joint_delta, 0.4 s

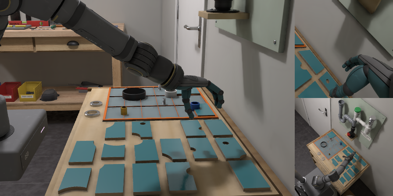R joints 48 38 51 105 38 -9 -67, 619 -4 121, 35 6 -94, 93 14 35, 60, tips 13 3 105, 18 76 105, 3 76 106. Torso joints 482. Base. Camera 433 -772 406, 5 95 -31, 100 -6 0

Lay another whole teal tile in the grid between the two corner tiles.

R157507001294538764653501t500500500i500501500m500501500
